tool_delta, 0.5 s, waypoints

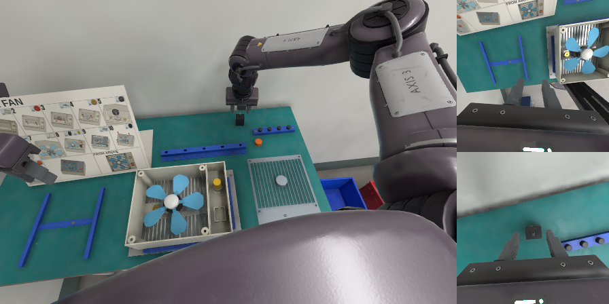R 49 565 554, 1 96 28, 100 0 -3, 49. L -377 354 164, 0 100 0, 99 1 -11, 33. Base. Camera 651, 0 85 53, 100 0 0

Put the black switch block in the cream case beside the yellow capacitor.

R488500540500500499500 L500501500 B500500500
